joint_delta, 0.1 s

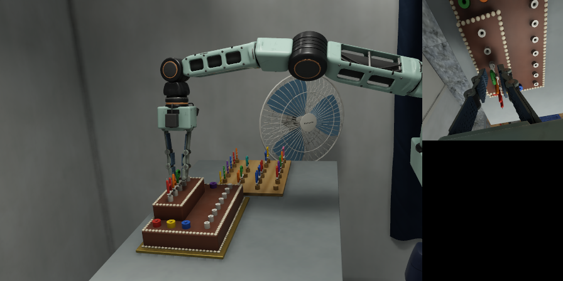R joints -17 68 -41 37 48 83 81, 722 108 155, 2 17 -98, -100 -1 -3, 24. Torso joints 441. Base. Camera 302 1108 539, 29 -92 -27, -96 -28 -8

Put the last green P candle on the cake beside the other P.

R505488500486494521508500
